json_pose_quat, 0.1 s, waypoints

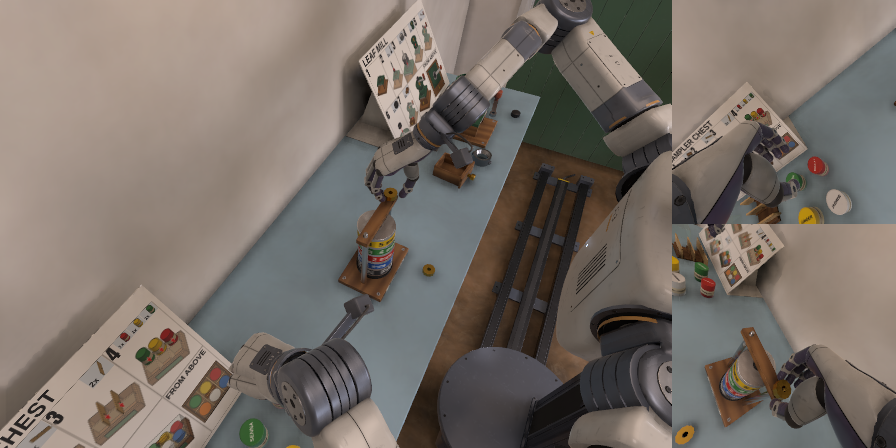R 497 -11 1059, 0 -1 -100, 83 55 -1, 28, tips 15 25 124, 22 68 125, 4 69 125, -13 70 121, -28 72 110. L 489 404 1067, 0 0 -100, -100 5 0, 41, tips 15 -19 124, 21 -74 125, 4 -75 125, -13 -75 122, -28 -77 110. Base. Camera 311 505 1657, 33 -52 -79, -87 -50 -3
{"right": {"position": [0.497, -0.011, 1.059], "rotation": [0.001, 0.472, 0.882, -0.005], "gripper": 0.028, "thumb": [0.015, 0.025, 0.124], "index": [0.022, 0.068, 0.125], "middle": [0.004, 0.069, 0.125], "ring": [-0.013, 0.070, 0.121], "little": [-0.028, 0.072, 0.110]}, "left": {"position": [0.489, 0.404, 1.067], "rotation": [0.000, 0.690, -0.723, -0.001], "gripper": 0.041, "thumb": [0.015, -0.019, 0.124], "index": [0.021, -0.074, 0.125], "middle": [0.004, -0.075, 0.125], "ring": [-0.013, -0.075, 0.122], "little": [-0.028, -0.077, 0.110]}, "base": [0.000, 0.000, 0.000]}

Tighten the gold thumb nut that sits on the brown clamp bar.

{"right": {"position": [0.497, -0.011, 1.060], "rotation": [-0.001, 0.235, 0.972, 0.000], "gripper": 0.021, "thumb": [0.015, 0.029, 0.124], "index": [0.021, 0.065, 0.125], "middle": [0.004, 0.065, 0.125], "ring": [-0.013, 0.065, 0.121], "little": [-0.028, 0.065, 0.109]}, "left": {"position": [0.490, 0.403, 1.067], "gripper": 0.040, "little": [-0.028, -0.077, 0.109]}}
